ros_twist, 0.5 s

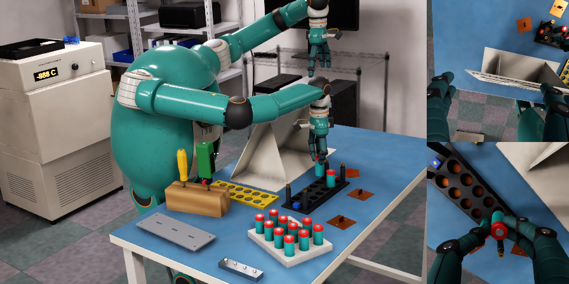R 494 68 106, -2 2 -100, -62 78 2, 16, tips 0 -17 145, 12 16 146, -12 17 147. L 400 330 333, 0 0 -100, 0 -100 0, 126, tips 0 75 145, 12 -74 147, -12 -74 147. Base. Camera 1053 -1454 793, -50 79 -35, 86 50 -8

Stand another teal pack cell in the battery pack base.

right_twist: {linear: {x: -0.001, y: 0.001, z: -0.053}, angular: {x: 0.00, y: 0.00, z: 0.00}}
right_gripper: {position: 0.002}
right_thumb: {thumb_x: 0.000, thumb_y: 0.000, thumb_z: 0.000}
right_index: {index_x: 0.000, index_y: 0.000, index_z: 0.000}
right_middle: {middle_x: 0.000, middle_y: 0.000, middle_z: 0.000}
left_twist: {linear: {x: 0.000, y: 0.000, z: 0.000}, angular: {x: 0.00, y: 0.00, z: 0.00}}
left_gripper: {position: 0.126}
left_thumb: {thumb_x: 0.000, thumb_y: 0.000, thumb_z: 0.000}
left_index: {index_x: 0.000, index_y: 0.000, index_z: 0.000}
left_middle: {middle_x: 0.000, middle_y: 0.000, middle_z: 0.000}
cmd_vel: {linear: {x: 0.000, y: 0.000}, angular: {z: 0.000}}
